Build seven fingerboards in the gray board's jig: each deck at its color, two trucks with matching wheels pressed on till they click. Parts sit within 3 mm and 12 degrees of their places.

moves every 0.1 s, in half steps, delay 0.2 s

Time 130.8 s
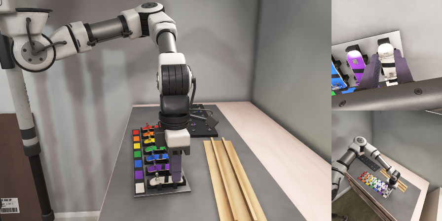C518 R503585379500600500515500401025e487493461

R500498500500500500485
R500486500500498500500
R502474504500494500500
R507462526500480500500
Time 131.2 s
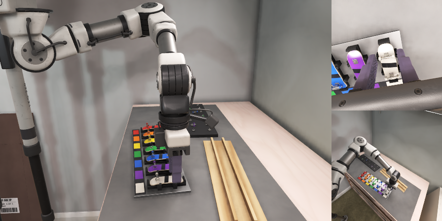C518 R503585379501600500515500401035e487493461

R514460551500464500500
R526470585500456500500
R535484611500456500500
R539494624500456500500
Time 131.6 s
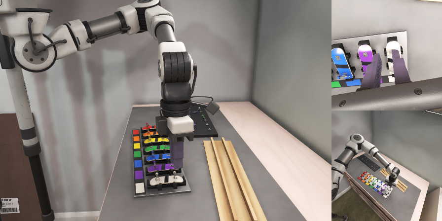C518 R505578384501600500529500404020e483488466

R539498628500456500500
R539500628500456500500
R539500626500458500500
R539502626500458500500
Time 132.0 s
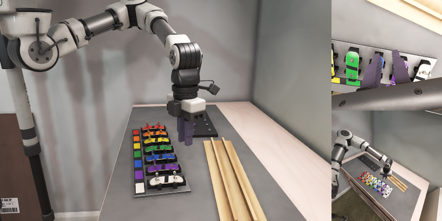C518 R512576409501600500558499419020e471485482

R539502626500456500500
R539500626500456500500
R539500626502456500500
R539500626502456500500
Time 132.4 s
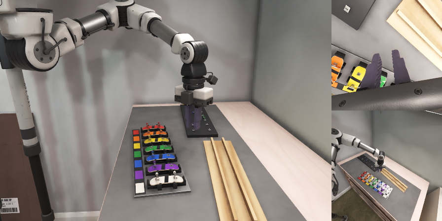C518 R520576436501600500581499441020e458485493

R539500626500456500500
R539502626500456500500e481520519
R537506625502456500500e491526514
R532514607502458500500
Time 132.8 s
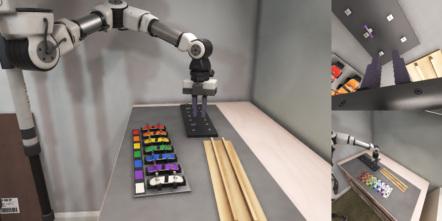C518 R528576463501600500595499470020e451487499

R525522583500458500500
R518528551500464500500
R509528526502474500500
R504518510502486500500
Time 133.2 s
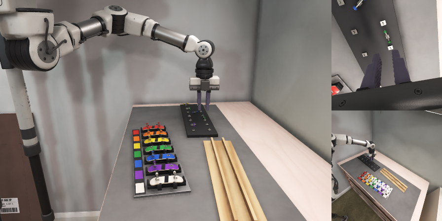C518 R535579486500600500600500501020e451492501

hold
hold
hold
hold
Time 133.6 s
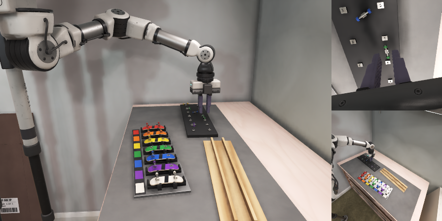C518 R536583489500600501599500514020e452495501

R500508498500500498496
R500518500
R498524500
R500522500
R500518500
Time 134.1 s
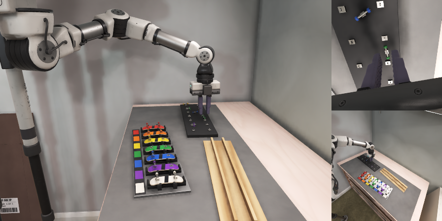C518 R536584489501600501599499513016e452495501

R500514500500500500485
R500508500
hold
hold
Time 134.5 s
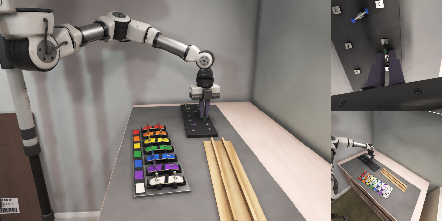C518 R536588489501600501599499513006e452497501

hold
R500498500
R500490500500504500500
R500474500500516500500
R496462496500532500500
R485454481500550500500
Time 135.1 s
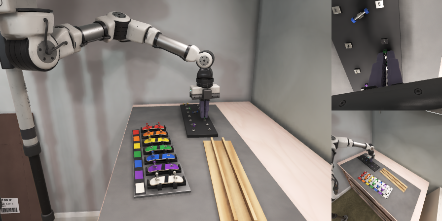C518 R536587489501600501599499512005e452497501

R477456465500564500500
R466466451500570502500
R460480446500570502500
R458492442500570500500
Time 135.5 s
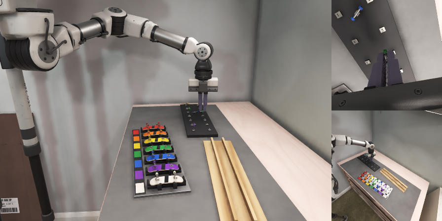C518 R533579485501600500598499479005e449492502

R456496442498570500500
R455498440498570500500
R455500440500570500500
R457500440500570500500
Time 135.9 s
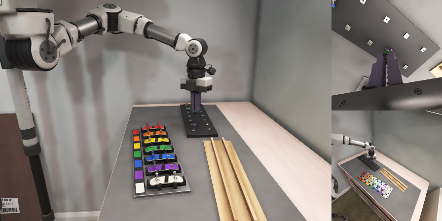C518 R525576473501600500575500433005e444489504

R457500440500570502500
R455500440500570502500
R457500440500570500500
R458500442500570500500
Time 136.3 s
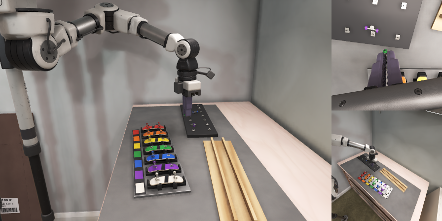C518 R516576461501600500532500405005e442488504

R455502440500570500500
R457502440500570500500
R457500440498570502500
R458498442498570502500
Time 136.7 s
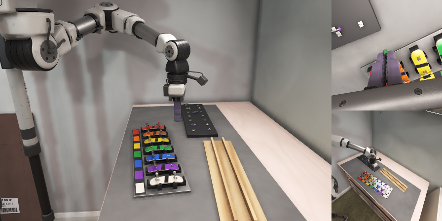C518 R507576448501600501481501402005e442488504

R458500442500570500500
R457502440500570500500
R455504440500570500500
R458508442500570500500
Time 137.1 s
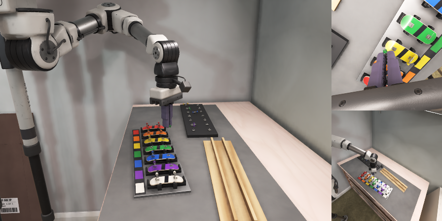C518 R498576435500600500435500424005e445488503

R462512446500568500500
R470522459500556500500
R481528475498542500500
R492526488498524500500
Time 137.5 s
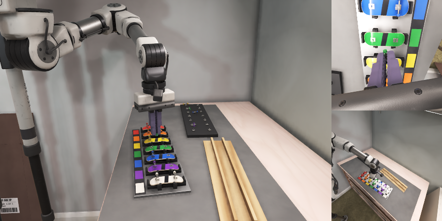C518 R489577423501600500406501466005e452490500

R498518496
R500510502
hold
hold
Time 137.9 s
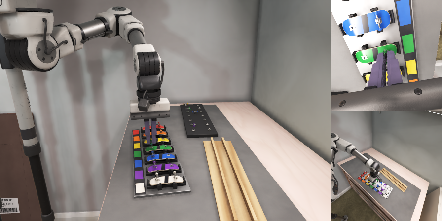C518 R487583419501600500401501486005e455493498

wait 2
R500502500
hold
R500506500
R500508500
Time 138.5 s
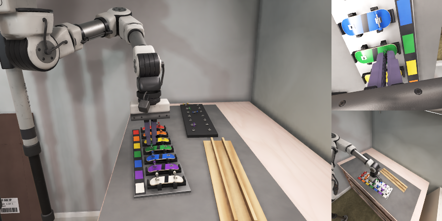C518 R487583420501600500401501485005e455493499

R500506500
hold
hold
R500506500
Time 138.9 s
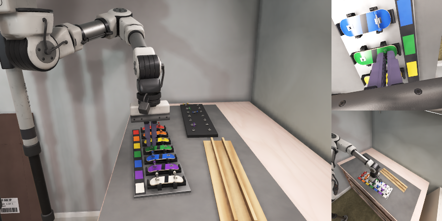C518 R487584420501600500401501485005e456494498

R500510500
R500514500
R500516500
R500518500
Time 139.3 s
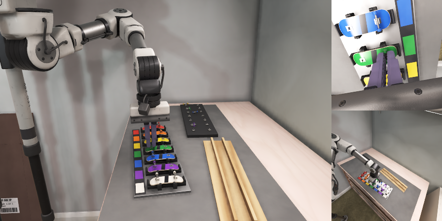C518 R486585420501600500401501485005e456494498

R500516500
R500508500
R500502500500500502512
R500500500
hold
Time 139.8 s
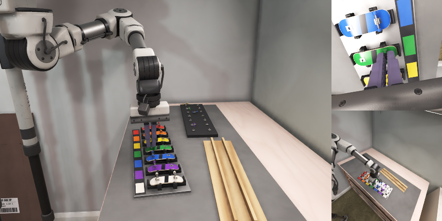C518 R486585420501600500401501485005e456494498

hold
hold
hold
R500498500500500500518
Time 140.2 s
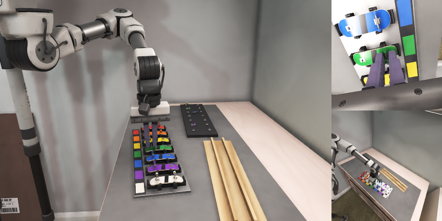C518 R486585420500600500401500485016e456494498

R500488500
R502474504500498500500
R507464524500496500500
R514460547500494500500
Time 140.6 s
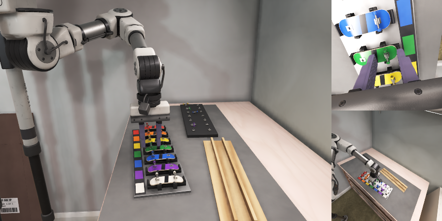C518 R486584420500600500401500485035e456494498

R523468581500494500500
R532482607500494500500
R537494621500494500500
R537500623500494500500
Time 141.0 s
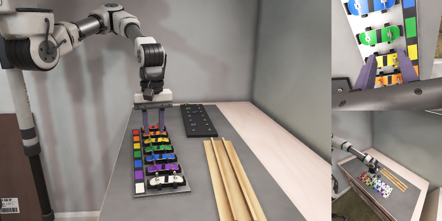C518 R489576429501600500402500482035e446489503

R535500623502494500500
R535500623502494500500
R537500623500494500500
R537502623500494500500
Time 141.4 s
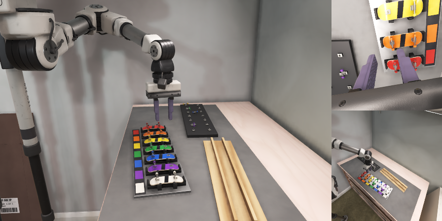C518 R497576455500600500403500477035e430489509

R537502623502494500500
R537500623502494500500
R537500621502494500500
R537500621502494498500
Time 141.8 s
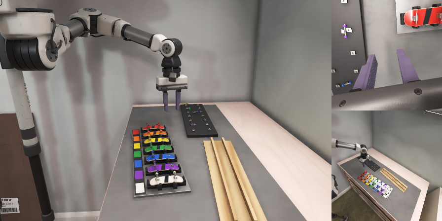C518 R504576481500600500404500473035e423492511

R537500623502494498500
R537500623500494500500
R537502621500494500500
R537506619502492500500
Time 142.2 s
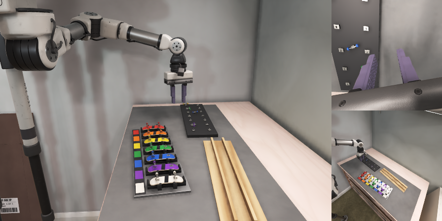C518 R512576507500600500405500469035e424496512

R532514603502492500500
R527522581502494500500
R518528549502496500500
R509528524502496498500
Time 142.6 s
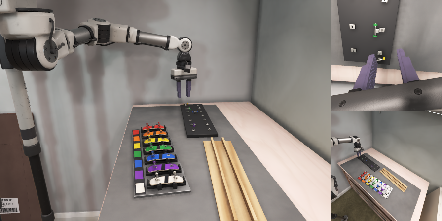C518 R518577531500600500407500464035e432502511

R504518508
hold
hold
hold
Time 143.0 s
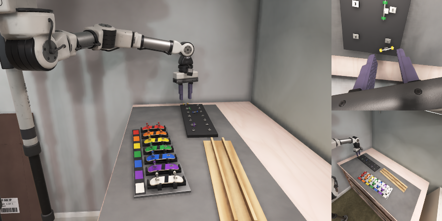C518 R520582539500600500408500461035e436507510

hold
R500504496
R502508492
R502512492
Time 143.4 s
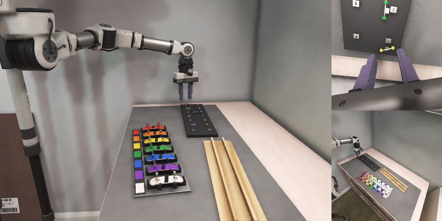C518 R521582538500600500408501461035e436507510

R502514496
R500518498
R500522500
R500520500
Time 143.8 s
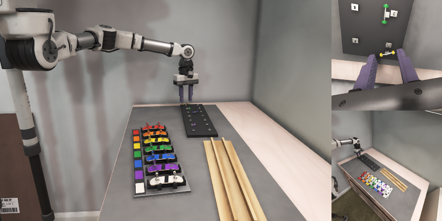C518 R521585537501600500408501461035e436508510

R500514500500500500465
hold
hold
hold
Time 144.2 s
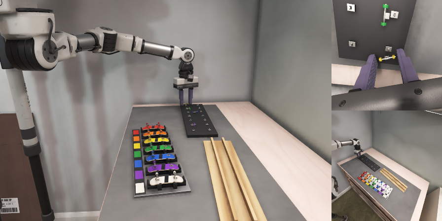C518 R521588537500600500408500461035e437510510

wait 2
R500498500
R500490500
R500476498
R496456488500492500500
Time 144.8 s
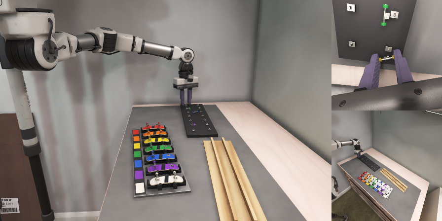C518 R521588537500600500408501461025e437510510

R491444470500482502500
R483450435500470502500
R476466401500462500500
R469482381500458500500
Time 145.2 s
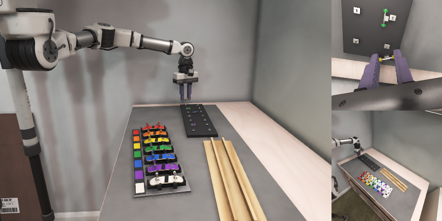C518 R520579533500600501412500453025e433502511

R465494373498458500500
R467500371498458500500
R467502373498458502500
R467500371498458502500
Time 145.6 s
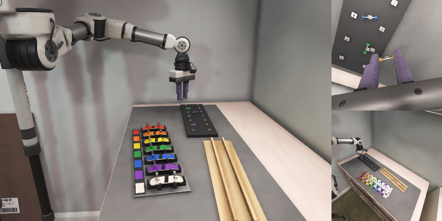C518 R514575511501600501427501432025e427495511

R467502371498458500500e504478494
R467500371498458500500
R467500373498458500500
R469500373498458500500
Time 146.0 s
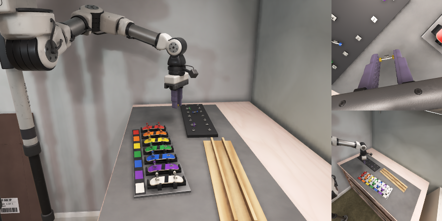C518 R507576484500600501450501413025e426489510

R469502373500458500500e540510492
R469502375500458500500e548522492
R469506381498456500500
R474516403498456500500
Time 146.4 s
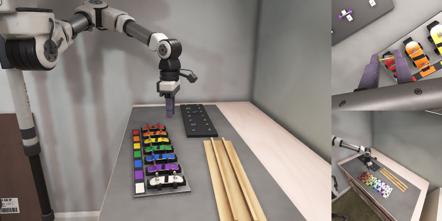C518 R501576458500600501478501402025e432486507

R481528429500460500500
R490532462500472500500
R497526486500486500500
R500514500
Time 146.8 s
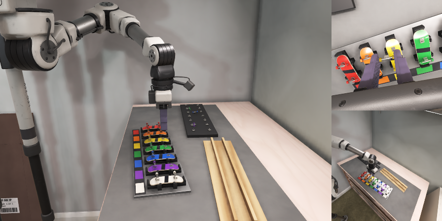C518 R496579437501600500509500400025e444488503

hold
hold
R500500500
hold
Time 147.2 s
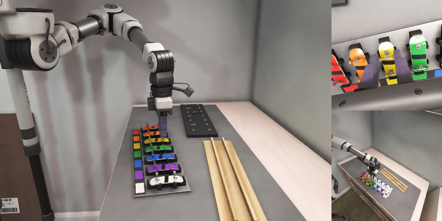C518 R495583435501600500515500401025e446490503

hold
R502506500
R502510500
R502510500500498500500
R502508500
R500506500
hold
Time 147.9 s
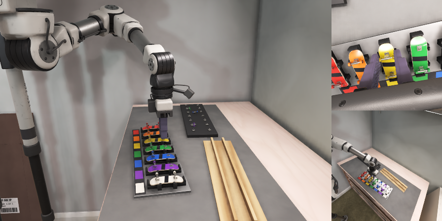C518 R495584435500600501515500401025e447491503

hold
hold
R500506500
R500510500
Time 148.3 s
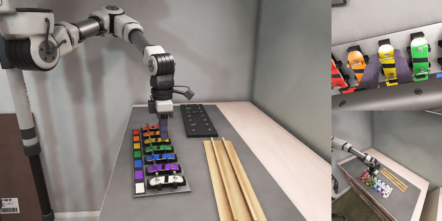C518 R496585435501600501516500401025e447491503

R500514500
R500518500
R500520500
R500518500
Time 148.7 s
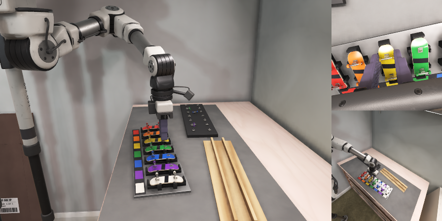C518 R496585435501600501516501401025e448492503

R500510500
R500504500500500500510
R500502500
hold
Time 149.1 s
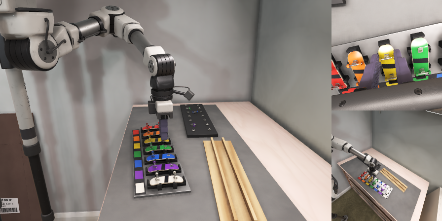C518 R496585435501600501516501401025e448491503

hold
R500498500500500500485
R500488500
R502476504
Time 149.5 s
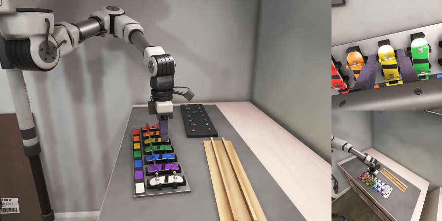C518 R496585435501600501516501401035e448492503

R509464520500496500500
R520458539500492500500
R533468571500490500500
R546482594498490500500
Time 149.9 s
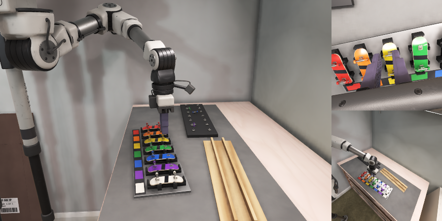C518 R497580438501600501517501402020e445489503

R552494606498490500500
R554498608500490500500
R553500610502490500500
R553500610502490500500
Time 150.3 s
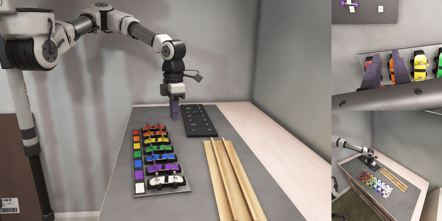C518 R506576457501600500525500403020e437488506

R552500608500490500500
R552502608500490500500
R552504608502490500500
R552506606502490498500
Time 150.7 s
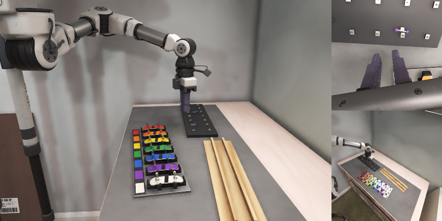C518 R518576483500600500533500405020e435493508

R544514590502490498500
R535522571500490500500
R524528543500492500500
R513528521502494500500
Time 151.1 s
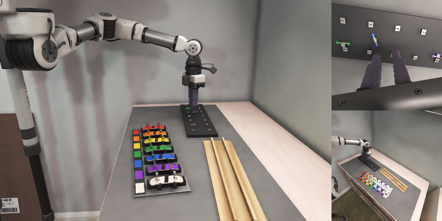C518 R527578501500600500539500408020e439497508

R504518508502496498500
hold
hold
hold
